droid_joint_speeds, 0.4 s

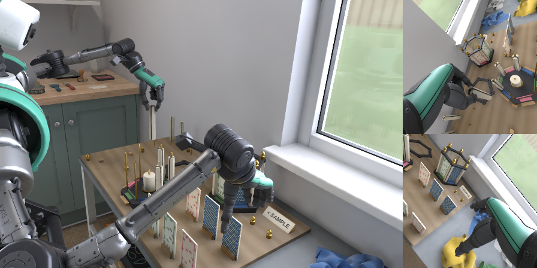R joints 14 65 20 102 84 -85 -21, 468 -438 238, 0 2 -100, 89 46 1, 96, tips 15 -12 123, 21 106 124, 4 106 125, -13 107 122, -28 104 102. L joints 99 59 -74 114 88 -70 14, 494 132 294, 1 1 -100, -74 67 0, 6, tips 15 -31 124, 16 -61 125, 6 -43 68, -10 -40 61, -20 -37 57. Torso joints 233. Base. Camera 119 -873 637, 46 80 -38, 87 -48 4

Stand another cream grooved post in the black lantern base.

[0.00, 0.00, 0.00, 0.00, 0.00, 0.00, 0.00, 0.00, 0.000, 0.000, 0.000, 0.000, 0.000, 0.000, 0.000, 0.000, 0.000, 0.000, 0.000, 0.000, 0.000, 0.000, 0.000, 0.02, 0.02, 0.16, 0.28, 0.28, -0.09, -0.15, 1.00, 0.000, 0.000, 0.000, 0.000, 0.000, 0.000, 0.000, 0.000, 0.000, 0.000, 0.000, 0.000, 0.000, 0.000, 0.000, 0.000, 0.000, 0.000, 0.000]
